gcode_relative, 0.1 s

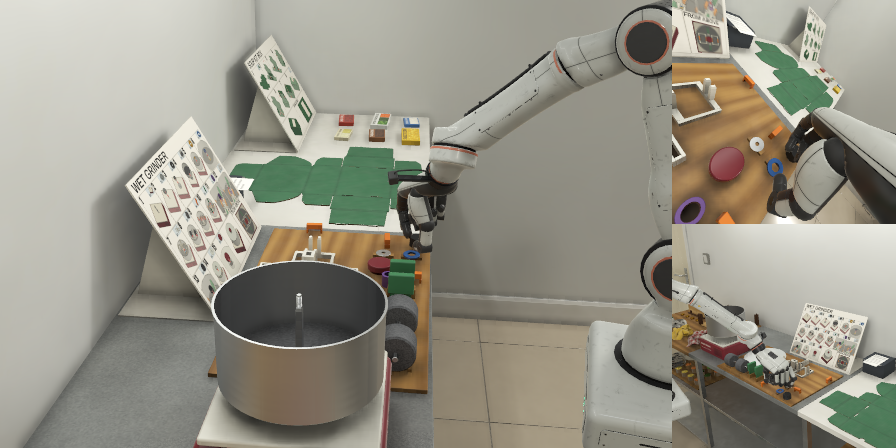R 551 -274 822, 0 0 -100, 52 -86 0, 27, tips 23 33 155, 24 100 157, 9 62 106, -14 57 94, -31 55 84. Base. Camera 266 1207 1541, 27 -87 -41, -95 -30 1

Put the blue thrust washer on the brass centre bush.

G91 G1 X-0.4 Y0.0 Z-2.8 A0.0 B0.0 C0.0 S26.8
